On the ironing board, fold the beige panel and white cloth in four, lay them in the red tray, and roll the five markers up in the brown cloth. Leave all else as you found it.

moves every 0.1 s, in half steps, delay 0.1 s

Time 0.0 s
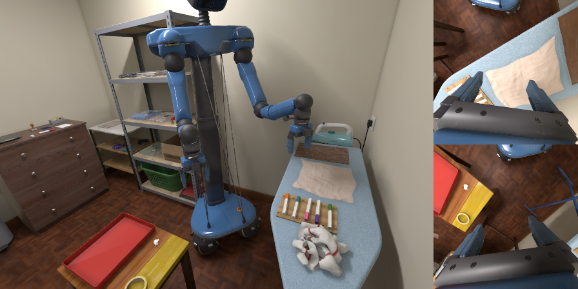C524 R467626426500600500593500536094e450586502 L591613460500600500593500536094e562578531

hold
B501500502
B504499507
B508497514
B513495521
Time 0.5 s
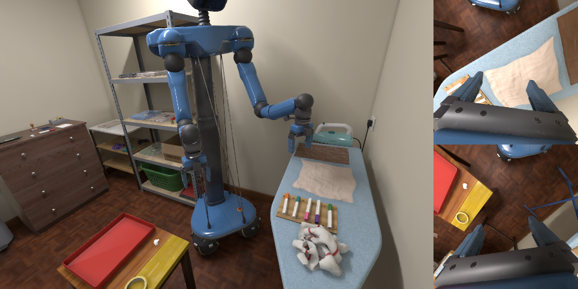C524 R469626425500600500593500537094e451586501 L593612461500600500593500537094e562578531

L502502496 B517494527
B521494533
B524493539
B526492544
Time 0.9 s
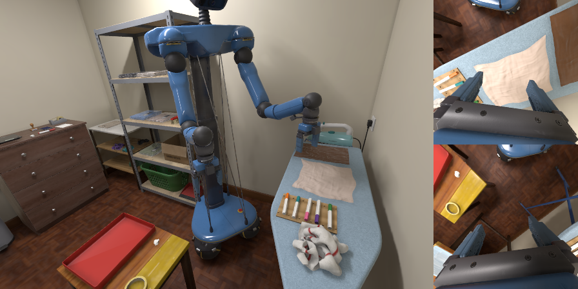C524 R486626414500600500588500547094e460586487 L606613463500600500588500547094e568578529

B528491548
B530491551
B532491553
B534491555
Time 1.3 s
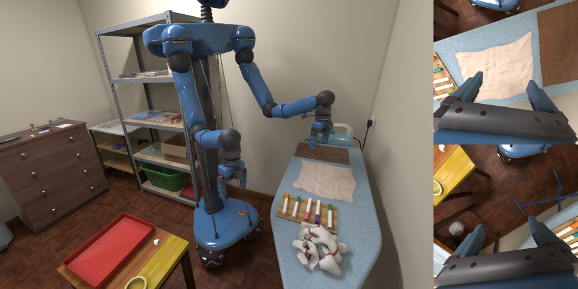C524 R510626404500600500581500558094e472586475 L621613469500600500581500559094e574578529

B534490555
B533490555
B533490554
B532491553
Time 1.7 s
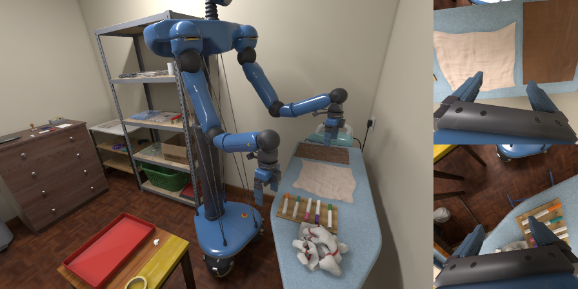C524 R541626395500600500570500571094e491586459 L640613478500600500570500571094e583578530

B530491550
R499498502 B527492546
B524493541
B522493536
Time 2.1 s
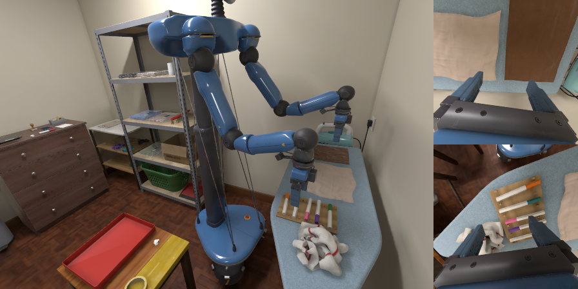C524 R569626392500600500559500581094e511586448 L655613489500600500559500581094e591578532

B519494531
B515495525
B510497518
B506498511
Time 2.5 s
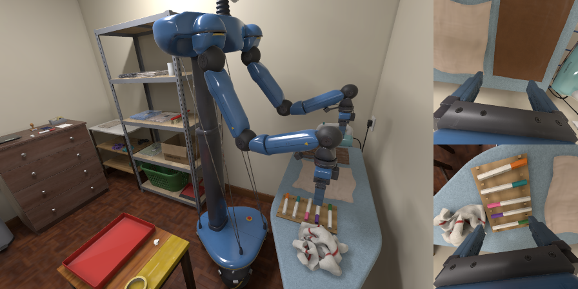C524 R586626393500600500551500586094e525586442 L663613496500600500551500586094e596578534

hold
hold
hold
hold
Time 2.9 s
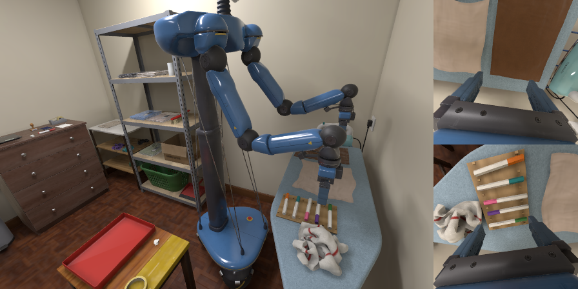C524 R588626393500600500550500586094e527586441 L664613498500600500550500587094e596578534

hold
hold
R507502503500492500497 L501504494500508500497
R514504508500482500492 L497510488500518500492
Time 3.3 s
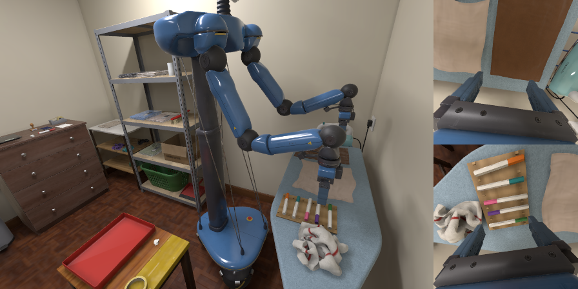C524 R589626393500600500548500588094e527586442 L664613497500600500552500585094e596578534

R522506514500474500500 L495514482500526500500
R527508518500470500488 L493518480500530500490
R530510517500468500500 L494518478500534500500
R530510515500466500495 L495520476500534500495
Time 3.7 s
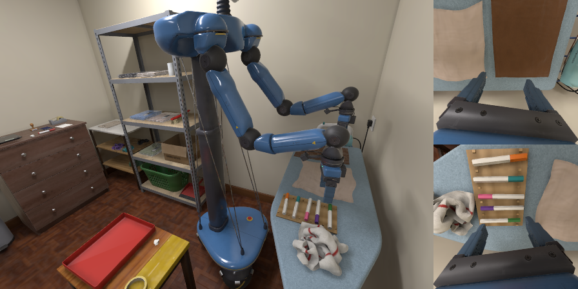C524 R593628396500600500531500595082e529585442 L662616494500600500567500574082e596578533

R530510517500466500500 L495520476500534500500
R530510517500466500495 L495520476500534500495
R530508517500466500500 L495518476498534499500
R528508516501466498495 L495518476498534499496
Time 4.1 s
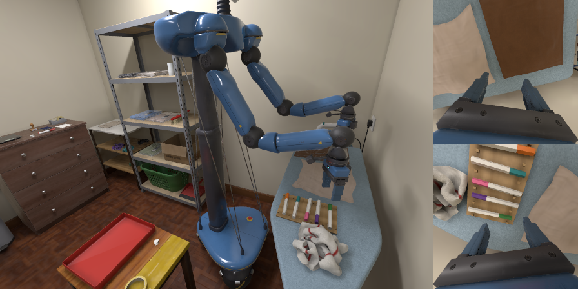C524 R600630400499600500505500600072e533583442 L662621488500600500584500554072e595577531

R529510519501466498500 L494520478500534500500
R530510517500466500495 L495520476500534500495
R530508517500466500500 L494520478500534500500
R530508517500466500496 L495520476500534500495
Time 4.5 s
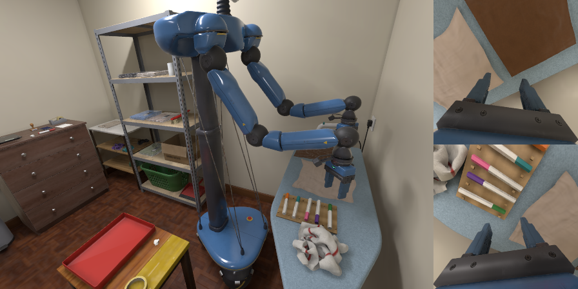C524 R607633404500600500476500597062e538581443 L660626482500600500596500527063e595576528

R530508517500466500500 L495518476500532500500
R530510517500466500495 L495518476498532499495
R528510516501468498500 L494518478498534499500
R528508516501466498495 L492520477500534500495
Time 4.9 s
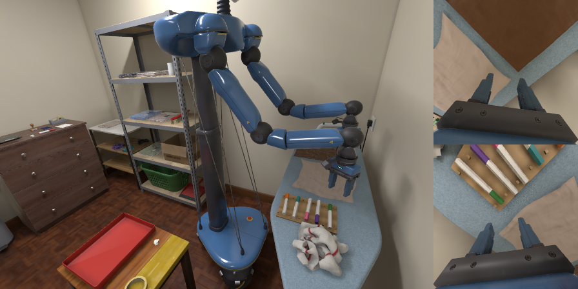C524 R614635408500600500452500587053e543579443 L659630477500600500600500501053e595575525

R527510518500466500500 L493520475500534500500
R530510517498466499495 L495518476500534500495
R530508517498466499500 L497518477500534500500
R530508517500466500495 L494520478500534500496
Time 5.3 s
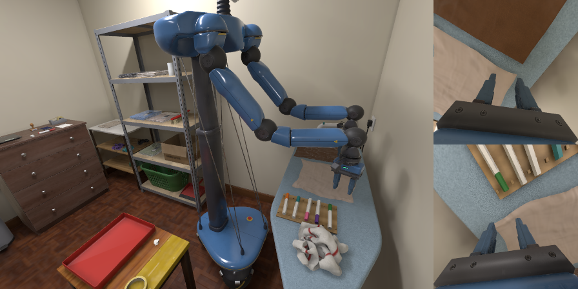C524 R620637412500600500430500572043e547576444 L658635472500600500597500475043e596573522

R530508517500468500500 L492520477498534499500
R528510516501468498500 L495518476498532499500
R521508511501474498500 L497514481500526500500
R516504509500482500500 L497508488500518500500
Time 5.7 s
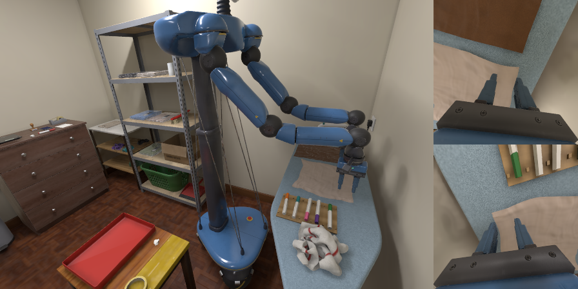C524 R626640415500600500416500554038e552572444 L657639467499600500588500453039e597570519

hold
R501500503500498500497 L498500499500502500497
R499500502500500500497 L499500502
hold
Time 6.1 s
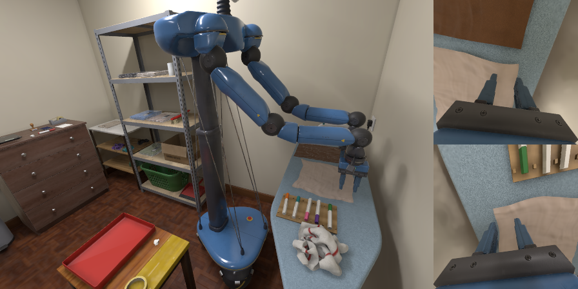C524 R627640416500600500413500550038e553571444 L657640466500600500586500449036e597570518

R500498500500500500497
hold
hold
hold
R499506497 L502508501
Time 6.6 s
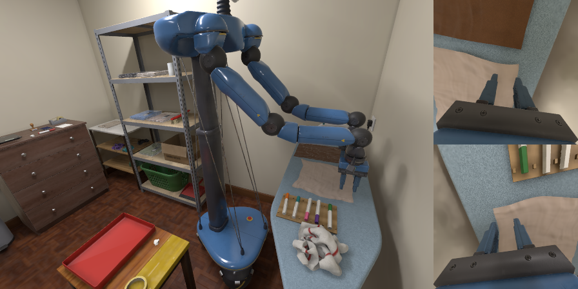C524 R628640416500600500413500550035e554571444 L657640466500600500586500450036e597570518

R497516497 L504516502
R496526494 L506524502
R498530495 L507530503
R498524495 L506526502
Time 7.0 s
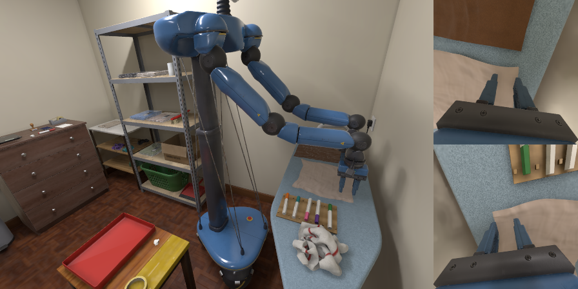C524 R627644415500600500413500550035e554570443 L658644467499600500586501450036e598569518

R497516497 L504516502499500497500
R498508499
hold
L500498500
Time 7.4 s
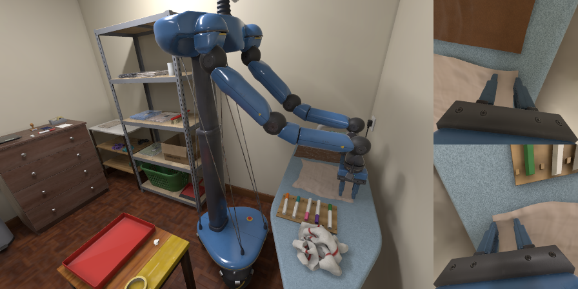C524 R627647414500600500413500550035e555569443 L659647467501600500586499450036e599568517

L500500500
hold
hold
R500504500 L500502500
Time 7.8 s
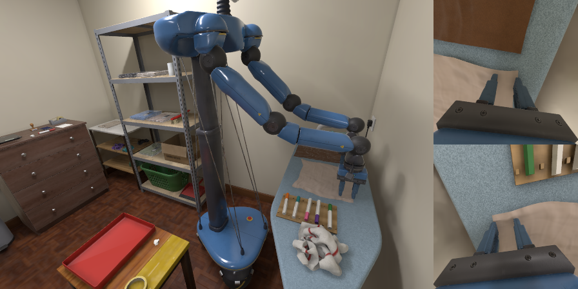C524 R627647414500600500413500550035e555569443 L659647467501600500586499450036e600568517

R497506501 L500506500
R497506501 L498506499
R500504500 L497506501
R500504500 L500506500
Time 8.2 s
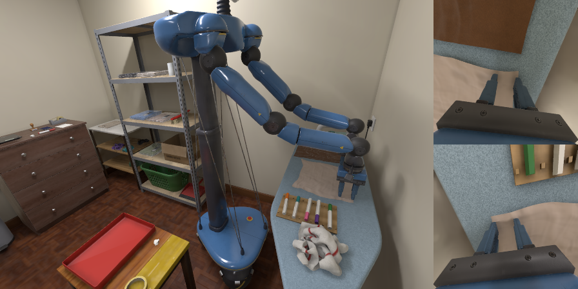C524 R627649414500600500413500550035e555569443 L659648467501600500586499450036e600567517

R500506500 L500506500
R500506500 L500504500
R500504500 L500504500
R500504500 L500504500
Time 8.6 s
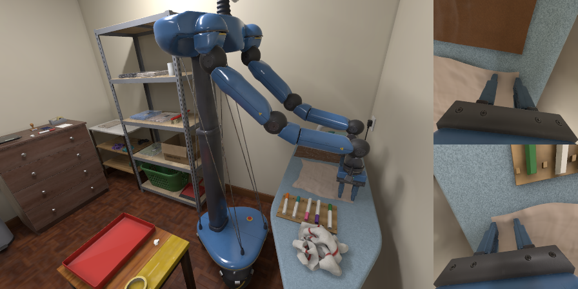C524 R627650414500600500413500550035e555569442 L659650467501600500586499450036e600566517

R500506500 L499504502
hold
L500502500
hold
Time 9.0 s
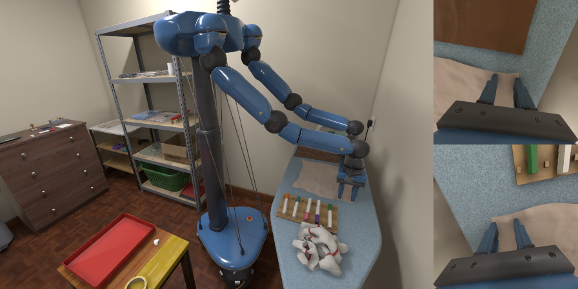C524 R627651414500600500413500550035e556568442 L659651467501600500586499450036e601566516

hold
hold
R500504500 L500502500
L500504500
R499506502
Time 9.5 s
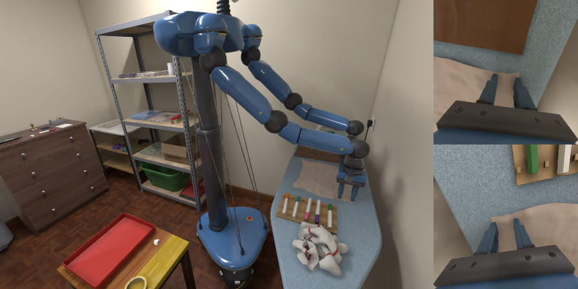C524 R627651414500600500413500550035e556568442 L659651467501600500586499450036e601565516

hold
L500506500
R500508500
hold
R499508502500500500495 L500506500500500500496
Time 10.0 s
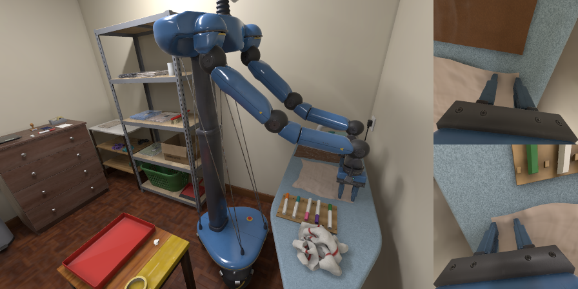C524 R627651414500600500413500550035e557567442 L659651467501600500586499450036e601565516

hold
L500508500
hold
hold
